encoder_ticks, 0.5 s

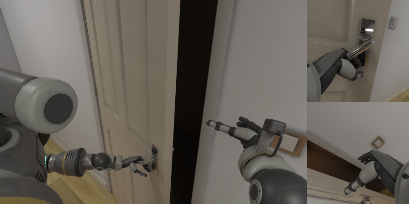R joints 43 51 -5 117 -87 61 -91, 505 -171 1363, 2 100 -5, 97 -3 -24, 81, tips 13 -10 103, 18 89 104, 3 90 105, -11 90 102, -24 88 86. L joints -14 33 -16 118 9 -15 68, 455 141 940, 45 -70 -55, -89 -30 -34, 14, tips 12 -27 104, 18 -53 105, 3 -53 106, -10 -53 102, -25 -54 92. Torso joints 318. Camera 193 -404 1600, 42 78 -46, 88 -48 -1
2542,2623,1992,3384,1059,2743,1013,81,13,-10,103,18,89,104,3,90,105,-11,90,102,-24,88,86,1893,2428,1870,3390,2153,1879,2827,14,12,-27,104,18,-53,105,3,-53,106,-10,-53,102,-25,-54,92,318

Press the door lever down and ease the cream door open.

2542,2623,1994,3380,1062,2744,1010,81,13,-10,103,18,89,104,3,90,105,-11,90,102,-24,88,86,1802,2457,1875,3435,2153,1932,2816,14,12,-26,105,18,-53,105,4,-53,106,-10,-53,102,-23,-54,92,318
